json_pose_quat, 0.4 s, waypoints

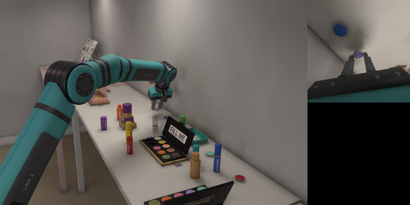R 1011 328 46, 16 44 -88, -94 34 0, 29. Camera 79 -654 492, 65 70 -30, 73 -68 0
{"arm": {"position": [1.011, 0.328, 0.046], "rotation": [0.198, -0.556, 0.796, 0.138], "gripper": 0.029}}

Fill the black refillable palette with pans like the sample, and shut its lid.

{"arm": {"position": [0.952, 0.271, 0.107], "rotation": [0.207, -0.496, 0.834, 0.123], "gripper": 0.027}}
